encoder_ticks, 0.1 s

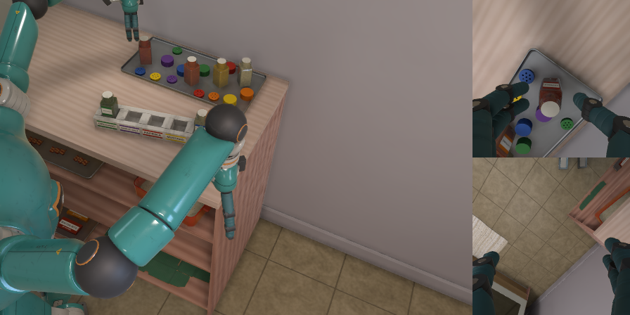R joints 157 72 -104 80 -56 105 129, 510 -252 1150, 0 0 -100, 0 100 0, 126, tips 0 -75 146, 12 74 147, -12 74 147. L joints 134 100 -102 67 -75 100 73, 479 585 1016, 0 0 -100, 18 98 0, 54, tips 0 36 145, 12 -35 147, -12 -35 147. Torso joints 385. Base. Camera 302 -768 1947, 27 59 -76, 94 -33 8
3839,2864,860,2956,1411,3241,3511,126,0,-75,146,12,74,147,-12,74,147,3576,3190,892,2809,1191,3182,2878,54,0,36,145,12,-35,147,-12,-35,147,385,0,0,2048

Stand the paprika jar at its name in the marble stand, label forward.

3838,2864,860,2955,1411,3241,3511,126,0,-75,146,12,74,147,-12,74,147,3566,3182,902,2799,1192,3182,2774,55,0,36,145,12,-36,147,-12,-36,147,385,0,0,2048
